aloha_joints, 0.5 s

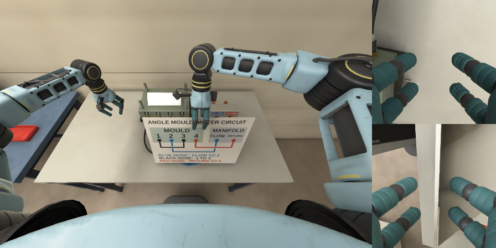R joints 98 24 -96 94 114 -94 69, 396 -47 1135, -32 0 -95, 95 1 -32, 31, tips 19 -24 131, 19 23 130, -19 24 131, -19 -23 131. L joints 84 56 -93 79 88 -81 -55, 536 359 1039, 0 0 -100, -21 98 0, 34, tips 19 25 131, 19 -25 131, -19 -25 131, -19 26 131. Torso joints 839. Base. Head 0 56. Camera 126 1 1527, 56 0 -83, 0 -100 0
[1.464, 0.982, -1.621, 1.373, 1.540, -1.420, -0.964, 0.31, 0.019, 0.025, 0.131, 0.019, -0.025, 0.131, -0.019, -0.025, 0.131, -0.019, 0.026, 0.131, 1.705, 0.419, -1.675, 1.640, 1.994, -1.632, 1.198, 0.28, 0.019, -0.024, 0.131, 0.019, 0.023, 0.130, -0.019, 0.024, 0.131, -0.019, -0.023, 0.131, 0.839, 0.000, 0.000, 0.000, 0.000, 0.976]

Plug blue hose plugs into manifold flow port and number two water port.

[1.464, 0.982, -1.621, 1.373, 1.540, -1.420, -0.964, 0.31, 0.019, 0.025, 0.131, 0.019, -0.026, 0.132, -0.019, -0.025, 0.131, -0.019, 0.026, 0.132, 1.707, 0.419, -1.672, 1.640, 1.996, -1.636, 1.198, 0.31, 0.019, -0.026, 0.130, 0.019, 0.026, 0.130, -0.019, 0.025, 0.131, -0.019, -0.025, 0.131, 0.839, 0.000, 0.000, 0.000, -0.001, 0.974]
